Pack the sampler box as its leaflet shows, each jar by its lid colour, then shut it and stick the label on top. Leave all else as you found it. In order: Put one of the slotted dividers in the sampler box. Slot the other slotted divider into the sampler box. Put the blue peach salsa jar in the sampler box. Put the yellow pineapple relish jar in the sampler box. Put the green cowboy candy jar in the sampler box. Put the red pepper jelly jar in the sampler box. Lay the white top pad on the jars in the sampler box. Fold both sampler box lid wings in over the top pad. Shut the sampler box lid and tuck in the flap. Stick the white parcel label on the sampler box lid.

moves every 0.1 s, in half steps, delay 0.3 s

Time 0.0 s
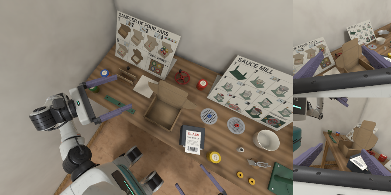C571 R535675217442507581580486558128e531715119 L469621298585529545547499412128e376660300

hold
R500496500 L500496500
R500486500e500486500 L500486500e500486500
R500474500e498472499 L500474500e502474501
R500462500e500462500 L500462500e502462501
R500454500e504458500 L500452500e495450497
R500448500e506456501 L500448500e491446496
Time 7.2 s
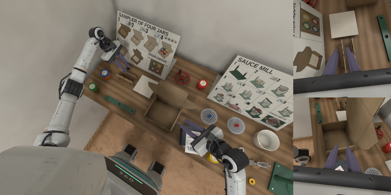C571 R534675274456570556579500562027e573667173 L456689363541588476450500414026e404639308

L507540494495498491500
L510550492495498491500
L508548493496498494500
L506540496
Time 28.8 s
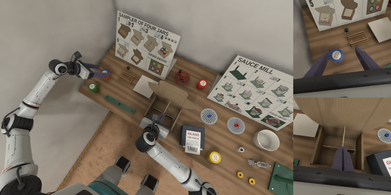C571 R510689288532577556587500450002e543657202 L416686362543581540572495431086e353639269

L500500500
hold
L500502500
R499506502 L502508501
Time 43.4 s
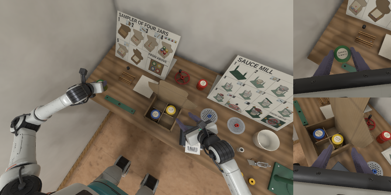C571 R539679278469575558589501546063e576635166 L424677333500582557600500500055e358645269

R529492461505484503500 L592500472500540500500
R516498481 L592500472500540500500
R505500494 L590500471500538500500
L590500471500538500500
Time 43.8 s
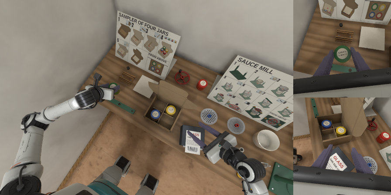C571 R548676266457570557580500560063e578633153 L445677327516582555596500471055e365648272

L590500471501538498500
L590500471501538498500
L589500471500538500500
L589498469500538500500
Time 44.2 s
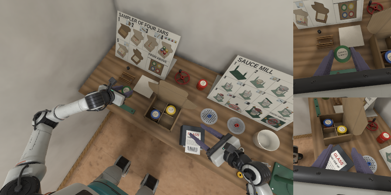C571 R549676265457570557579500561063e578633152 L465678321531582548583501445055e375651275

L589500469500538500500
L589500469500538500500
L589498469499538497500
L587498470499538497500
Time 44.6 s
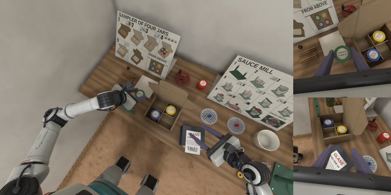C571 R549676265457570557579500561063e578633152 L484678315543582537564501423055e387651278

L582500470501536498500
L566500476502530501500
L546498482500520500500
L524498491501510498500
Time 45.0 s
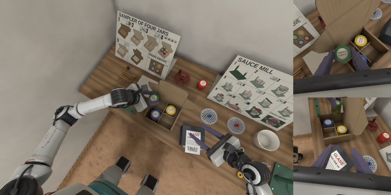C571 R549676265457570556579500561063e578633152 L503678308552582523540500408055e399650280

L505498498501504498500
hold
hold
hold
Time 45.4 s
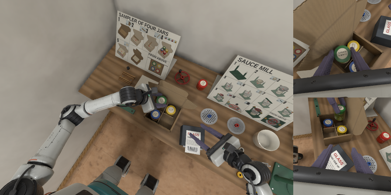C571 R549676265457570557579500561063e578633152 L510678306555582518531501405055e404650280

R499500497 L499500497 B502500500
R498500495 L496500494 B503500500
R495500491 L495500491 B505500500
R492500488 L492498488 B507500500
R492500485 L492498485 B509500500
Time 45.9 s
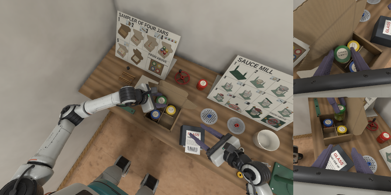C571 R549676265457570557579500561063e578633152 L510678306555582518531500405055e404650281

R491500482 L488500483 B510500500
R488500479 L487500481 B512500500
R487500476 L486498478 B513500500
R487500476 L487498476 B514500500
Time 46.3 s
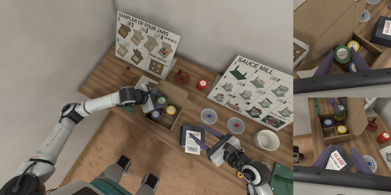C571 R549676265457570557579500561063e580633152 L510678306555582518531501405055e404651283

R485500475 L486500474 B515500500
R484500473 L484500473 B516500500
R484500473 L484500473 B516500500
R484500473 L484498473 B516500500
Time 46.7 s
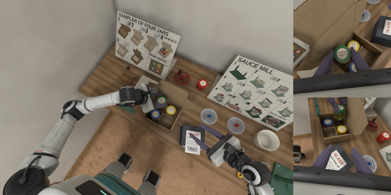C571 R549676265457570557579500561063e583631152 L510678306555582518531501405055e404652288

R484500473 L484498473 B516500500
R483500475 L484500473 B515500500
R485500475 L485500475 B514500500
R487500476 L486498478 B513500500
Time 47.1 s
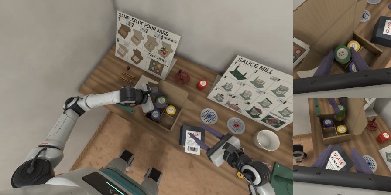C571 R549676265457570557579500561063e587629153 L510678306555582518531501405055e404653293

R488500479 L488498479 B512500500
R489500482 L491500482 B511500500
R492500485 L492498485 B509500500
R492500488 L492498488 B507500500
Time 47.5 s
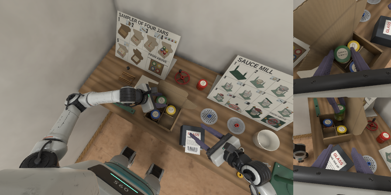C571 R549676265457570557579500561063e589627153 L510678306555582518531501405055e404654298

R493500490 L493498490 B505500501
R496500494 L496498494 B503500501
hold
hold
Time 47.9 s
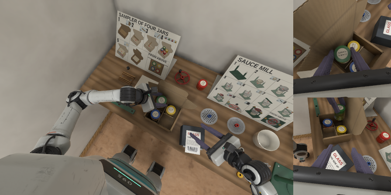C571 R549676266457570557579500561063e590626153 L510678306555582518531500405055e405654300

R510500516494506499509 L499524497
R522502532486514498500 L500552496
R533500553484522497500 L499568497
R545498565485528495500 L501564498
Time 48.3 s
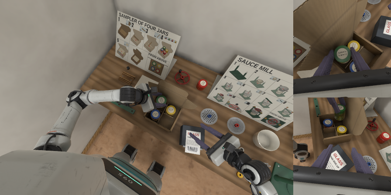C571 R549676266457571556580500561063e591626155 L510678306555582518531501405055e404655300

R553492571490534493500 L501550498
R556488574497536492500 L500536500
R551490575503538493500 L498526499
R547494575503538493500 L498522499500500500510
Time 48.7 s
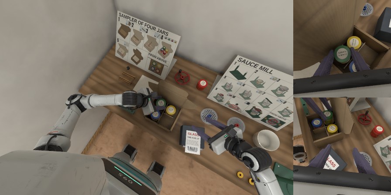C571 R557676278469578554589504546072e592630169 L510693306555582518531500405055e401660296

R538500575503536495500 L500514500500500500508
R530506578502536496500
R521514578498538499500
R515520577497538501500
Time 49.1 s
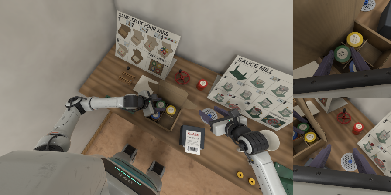C571 R568674294489579560598499519072e591633183 L509698306555582518531500405055e400662294

R510522578497538501500
R509522579498538499500
R508524577498536499500
R508524577499536502500 L500496500
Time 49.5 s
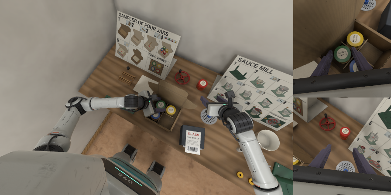C571 R573678311505580560600500492072e586636201 L510698306555582518531501405063e400662294

R509524575499538502500 L500478500
R508524572497536501500 L500458500
R506518558498528499500 L498442499
R504512539500518500500 L493436501498502499500
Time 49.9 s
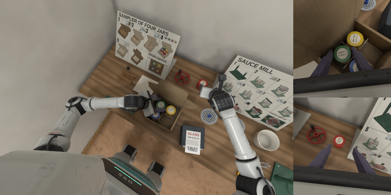C571 R575682328520581555594500465072e574636221 L509698306555582518531501405063e400661295

R502506519500510500500 L474448503499510497500
R501504507 L451464510501516494500
L428478513500522491500
L412484514501528489500
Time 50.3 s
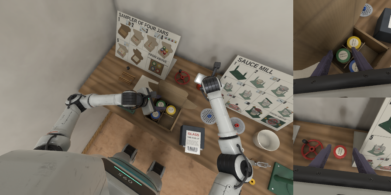C571 R576686339530582549585500448072e564634232 L508685306555581517529500404063e399656298

L407484516501530489500
L407482516499530488500
L409484515499530488500
L414484513501528489500
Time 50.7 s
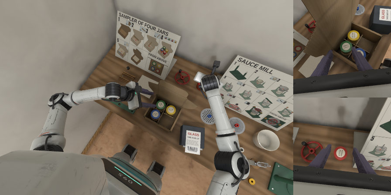C571 R576686340531582548585500447072e563634232 L492680309563577507512499401063e374647293

L431486510502522492500
L453490507501516494500
L477496502
hold
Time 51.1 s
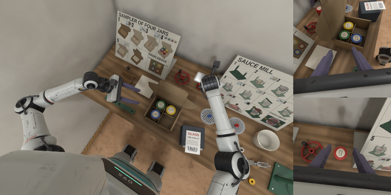C571 R576686340530582549585500447072e563634232 L472677312569572494491500400063e356633285

hold
hold
R499520502
R501540503
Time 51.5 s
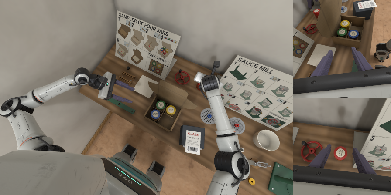C571 R576686340530582549585500447072e563634232 L468676312570571490486500401063e354631284

R501550503
R500544504502498501500 L500500500
R500536504
R500528500
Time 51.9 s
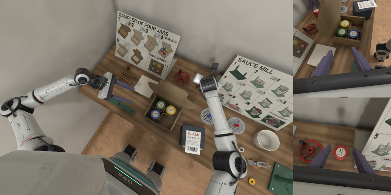C571 R576693340530582548585500447072e562637233 L468676312570571490486500401063e355631284

R500514500
R500504500
R500500500
R500500500500500500460
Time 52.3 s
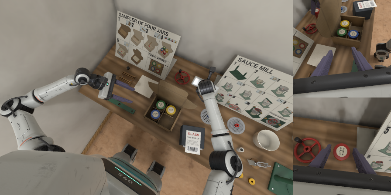C571 R576699341530582549585500448072e561640232 L468676312570571490486500401063e355631284

R500500500500500500460
R500500500500500500460
hold
R500500500500500500460
R500500500500502500490
R500496500500500500490
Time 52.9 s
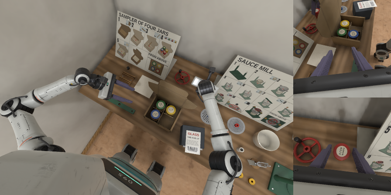C571 R576699341530582549585500448055e561640232 L468676312570571490486500401063e355631284

R500472500500500500490
R501440498
R501410494
R500400485498498504500
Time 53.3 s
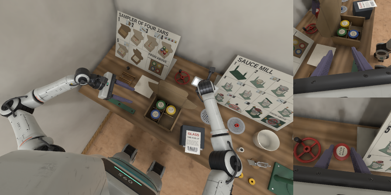C571 R576697341530582549585500448055e561639232 L468676312570571490486500401063e355631284

R501420454493498510500
R503450422489496515500
R505476399485494517500
R504490387484492521500
